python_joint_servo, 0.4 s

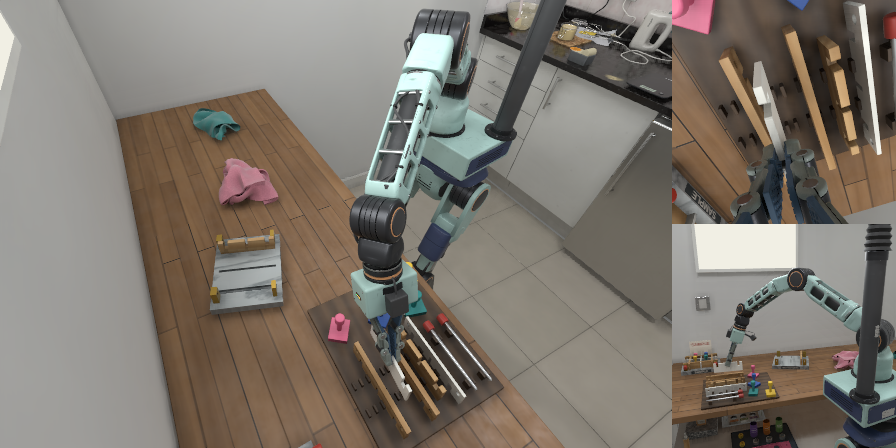R joints -27 54 4 68 17 45 -57, 596 408 126, 8 35 -93, -97 24 1, 5. Torso joints 403. Camera 855 566 765, -42 -55 -72, -80 60 2
arm.servo_j([-0.474, 0.941, 0.076, 1.186, 0.302, 0.790, -1.002])
arm.gripper.move(0.005)
torso.move(0.403)

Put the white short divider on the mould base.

arm.servo_j([-0.480, 0.836, -0.073, 1.283, 0.299, 0.817, -0.700])
arm.gripper.move(0.000)
